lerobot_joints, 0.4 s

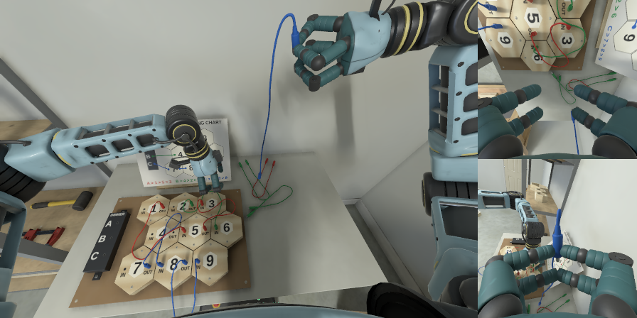R joints 61 50 -15 113 112 -74 60, 443 -123 578, 29 91 -30, 94 -20 29, 5, tips 19 -10 108, 19 11 108, -19 5 107, -19 -5 107. L joints 91 36 -90 110 -86 78 74, 420 37 253, 0 -22 -98, 100 0 0, 40, tips 19 28 112, 19 -28 112, -19 -28 112, -19 28 112. Torso joints 773. Base. Head -5 48. Camera 133 -9 671, 66 -6 -74, -9 -100 0
{"right_j1.pos": 61.0, "right_j2.pos": 49.6, "right_j3.pos": -14.6, "right_j4.pos": 113.1, "right_j5.pos": 112.1, "right_j6.pos": -74.3, "right_j7.pos": 59.6, "right_grip.pos": 4, "right_thumb_x.pos": 18.5, "right_thumb_y.pos": -9.8, "right_thumb_z.pos": 107.9, "right_index_x.pos": 18.6, "right_index_y.pos": 11.1, "right_index_z.pos": 107.7, "right_middle_x.pos": -18.6, "right_middle_y.pos": 5.2, "right_middle_z.pos": 107.1, "right_ring_x.pos": -18.6, "right_ring_y.pos": -5.1, "right_ring_z.pos": 107.2, "left_j1.pos": 91.1, "left_j2.pos": 35.7, "left_j3.pos": -89.9, "left_j4.pos": 110.4, "left_j5.pos": -85.7, "left_j6.pos": 78.1, "left_j7.pos": 74.3, "left_grip.pos": 36, "left_thumb_x.pos": 18.6, "left_thumb_y.pos": 28.0, "left_thumb_z.pos": 112.4, "left_index_x.pos": 18.6, "left_index_y.pos": -27.9, "left_index_z.pos": 112.3, "left_middle_x.pos": -18.6, "left_middle_y.pos": -27.7, "left_middle_z.pos": 112.0, "left_ring_x.pos": -18.6, "left_ring_y.pos": 28.1, "left_ring_z.pos": 112.5, "t1.pos": 772.9, "forward.pos": 0.0, "left.pos": 0.0, "turn_left.pos": 0.0, "pan.pos": -5.0, "tilt.pos": 48.0}

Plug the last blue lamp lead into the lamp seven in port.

{"right_j1.pos": 61.7, "right_j2.pos": 49.1, "right_j3.pos": -15.8, "right_j4.pos": 115.0, "right_j5.pos": 110.6, "right_j6.pos": -73.0, "right_j7.pos": 61.8, "right_grip.pos": 0, "right_thumb_x.pos": 18.5, "right_thumb_y.pos": -2.1, "right_thumb_z.pos": 102.7, "right_index_x.pos": 18.6, "right_index_y.pos": -0.8, "right_index_z.pos": 98.0, "right_middle_x.pos": -18.6, "right_middle_y.pos": -4.7, "right_middle_z.pos": 99.1, "right_ring_x.pos": -18.6, "right_ring_y.pos": 4.3, "right_ring_z.pos": 100.1, "left_j1.pos": 91.2, "left_j2.pos": 35.6, "left_j3.pos": -89.9, "left_j4.pos": 110.4, "left_j5.pos": -85.7, "left_j6.pos": 78.2, "left_j7.pos": 74.4, "left_grip.pos": 36, "left_thumb_x.pos": 18.6, "left_thumb_y.pos": 28.6, "left_thumb_z.pos": 112.3, "left_index_x.pos": 18.6, "left_index_y.pos": -28.2, "left_index_z.pos": 112.4, "left_middle_x.pos": -18.6, "left_middle_y.pos": -28.4, "left_middle_z.pos": 112.0, "left_ring_x.pos": -18.6, "left_ring_y.pos": 27.9, "left_ring_z.pos": 112.0, "t1.pos": 772.9, "forward.pos": -0.1, "left.pos": 0.0, "turn_left.pos": 0.0, "pan.pos": -5.0, "tilt.pos": 47.9}
